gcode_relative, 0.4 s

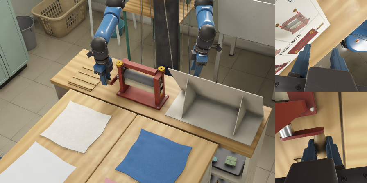R 588 -242 82, 2 3 -100, 93 -37 1, 23. L 558 199 142, 5 -21 -98, -97 -24 0, 43. Base. Camera 1963 204 1342, -71 -15 -69, -14 99 -7

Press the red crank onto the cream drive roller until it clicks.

T1 G91 G1 X-3.4 Y1.0 Z-15.9 A0.0 B0.0 C0.0 S20.9
